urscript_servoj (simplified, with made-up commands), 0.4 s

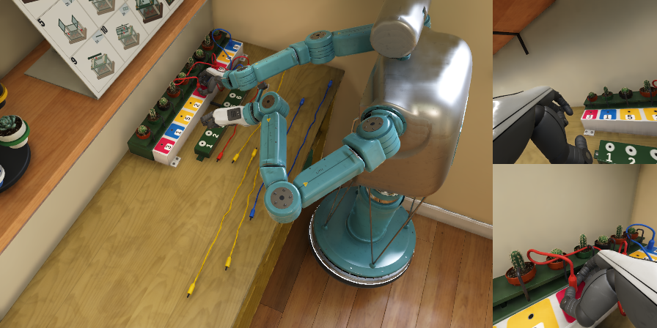R joints 81 -10 -81 42 10 -60 136, 744 47 858, 57 43 -70, 64 -77 5, 1, tips 23 35 106, 18 58 108, 6 45 62. L joints 72 56 -58 131 23 -95 102, 559 261 977, 47 -14 -87, -74 -61 -29, 27, tips 16 -18 106, 16 -76 108, 7 -44 74. Torso joints 225. Base. Camera 114 1057 2035, 23 -53 -81, -92 -40 0
right: servoj([1.4125, -0.1694, -1.4136, 0.7290, 0.1813, -1.0514, 2.3753])
right: rq_move(251)
right: set_thumb([0.023, 0.035, 0.106])
right: set_index([0.018, 0.058, 0.108])
right: set_middle([0.006, 0.045, 0.062])
left: servoj([1.2502, 0.9848, -1.0144, 2.2853, 0.4022, -1.6510, 1.7853])
left: rq_move(183)
left: set_thumb([0.016, -0.018, 0.106])
left: set_index([0.016, -0.076, 0.108])
left: set_middle([0.007, -0.044, 0.074])
set_torso([0.225])
set_base([0.000, 0.000, 0.0000])

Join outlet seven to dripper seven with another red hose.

right: servoj([1.4081, -0.1664, -1.4127, 0.7387, 0.1852, -1.0585, 2.3740])
right: rq_move(255)
right: set_thumb([0.020, 0.050, 0.097])
right: set_index([0.021, 0.043, 0.098])
left: servoj([1.2509, 0.9858, -1.0130, 2.2867, 0.4042, -1.6521, 1.7852])
left: rq_move(182)
left: set_thumb([0.016, -0.017, 0.106])
left: set_index([0.017, -0.077, 0.107])
set_base([0.000, 0.000, -0.0001])
